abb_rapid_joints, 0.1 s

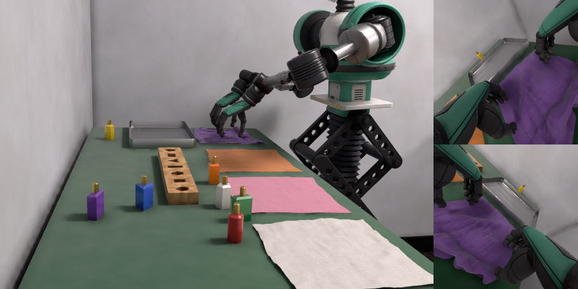R joints -12 41 -6 129 28 -65 19, 390 -223 35, 0 4 -100, 98 21 1, 50, tips 15 14 124, 21 79 126, 4 79 126, -13 80 122, -28 82 109. L joints 73 26 -101 112 25 -71 87, 405 -48 36, 0 -4 -100, -96 26 -1, 50, tips 15 -14 125, 21 -79 125, 4 -80 126, -13 -80 122, -28 -82 109. Torso joints 289. Base. Camera 767 1431 370, -20 -95 -24, -98 19 5
T_ROB_R: MoveAbsJ [-12.1,40.6,-5.7,129.5,28.0,-64.8,18.5], vmax, fine, tool0;
T_ROB_R: g_MoveTo 50.1;
T_ROB_R: Set_thumb [14.6,14.2,124.2];
T_ROB_R: Set_index [20.6,79.2,125.8];
T_ROB_R: Set_middle [4.1,79.5,125.7];
T_ROB_R: Set_ring [-12.7,80.1,121.6];
T_ROB_R: Set_little [-27.6,82.2,109.2];
T_ROB_L: MoveAbsJ [72.9,25.9,-101.2,112.4,25.5,-71.1,86.5], vmax, fine, tool0;
T_ROB_L: g_MoveTo 50.4;
T_ROB_L: Set_thumb [14.9,-14.1,124.7];
T_ROB_L: Set_index [21.5,-79.2,125.1];
T_ROB_L: Set_middle [4.1,-80.0,125.8];
T_ROB_L: Set_ring [-12.9,-79.6,121.8];
T_ROB_L: Set_little [-27.6,-81.8,109.3];
Set_torso [289.4];
Set_base [0.0,0.0,0.0];

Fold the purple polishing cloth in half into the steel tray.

T_ROB_R: MoveAbsJ [-12.4,40.3,-6.2,128.5,27.4,-63.7,18.2], vmax, fine, tool0;
T_ROB_R: Set_thumb [14.6,14.6,124.2];
T_ROB_R: Set_middle [4.1,79.4,125.8];
T_ROB_R: Set_ring [-12.7,80.2,121.6];
T_ROB_R: Set_little [-27.5,82.2,109.1];
T_ROB_L: MoveAbsJ [72.0,25.6,-101.6,111.5,24.4,-70.4,86.8], vmax, fine, tool0;
T_ROB_L: g_MoveTo 51.0;
T_ROB_L: Set_thumb [15.1,-14.2,124.8];
T_ROB_L: Set_index [21.8,-80.1,125.5];
T_ROB_L: Set_middle [4.2,-80.1,125.8];
T_ROB_L: Set_ring [-12.9,-80.3,121.7];
T_ROB_L: Set_little [-27.5,-81.9,109.2];
